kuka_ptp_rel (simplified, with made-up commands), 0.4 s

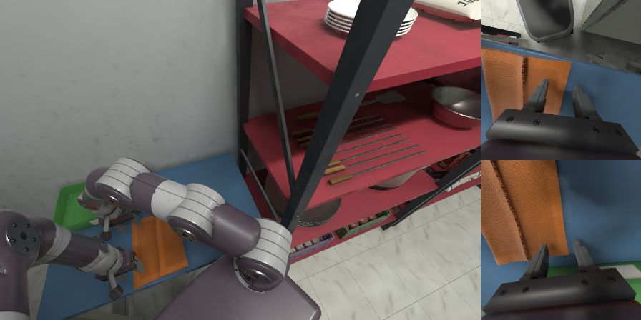R joints -25 64 6 66 -4 46 51, 521 13 863, -4 -7 -100, 39 92 -8, 48. L joints -17 30 36 104 19 12 -26, 366 83 863, -2 -6 -100, 40 91 -7, 48. Torso joints 749. Base. Camera -2 -55 1622, 46 -46 -76, -71 -71 0

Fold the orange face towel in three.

R: PTP_REL {A1 0.37, A2 3.26, A3 1.03, A4 -1.62, A5 0.10, A6 -2.74, A7 -0.50}
R: GRIP(35.9)
L: PTP_REL {A1 -0.64, A2 2.79, A3 5.46, A4 -5.98, A5 6.57, A6 -2.20, A7 -6.02}
L: GRIP(36.1)
